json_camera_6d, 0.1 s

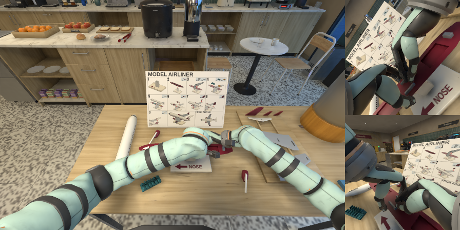R 91 130 588, -68 68 25, -42 -65 64, 0, tips 12 35 104, 19 42 105, 4 39 103. L 62 140 601, -8 72 69, -2 69 -72, 42, tips 13 -12 104, 18 -66 105, 4 -66 105. Base. Head 0 42. Camera 631, 0 -70 -71
{"right": {"position": [0.091, 0.130, 0.588], "rotation": [-0.599, -0.329, -0.730, -0.417, -0.650, 0.635], "gripper": 0.000, "thumb": [0.012, 0.035, 0.104], "index": [0.019, 0.042, 0.105], "middle": [0.004, 0.039, 0.103]}, "left": {"position": [0.062, 0.140, 0.601], "rotation": [0.997, 0.069, 0.038, -0.020, 0.690, -0.723], "gripper": 0.042, "thumb": [0.013, -0.012, 0.104], "index": [0.018, -0.066, 0.105], "middle": [0.004, -0.066, 0.105]}, "base": [0.000, 0.000, 0.000], "head": [0.000, 0.733]}

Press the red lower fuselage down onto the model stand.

{"right": {"position": [0.093, 0.138, 0.594], "rotation": [-0.605, -0.327, -0.726, -0.419, -0.645, 0.640], "gripper": 0.000, "thumb": [0.013, 0.038, 0.103], "index": [0.018, 0.041, 0.105], "middle": [0.003, 0.040, 0.105]}, "left": {"position": [0.062, 0.138, 0.600], "rotation": [0.997, 0.070, 0.039, -0.020, 0.690, -0.724], "gripper": 0.027, "thumb": [0.014, -0.028, 0.102], "index": [0.017, -0.054, 0.103], "middle": [0.004, -0.059, 0.103]}, "base": [0.000, 0.000, 0.000], "head": [0.000, 0.732]}
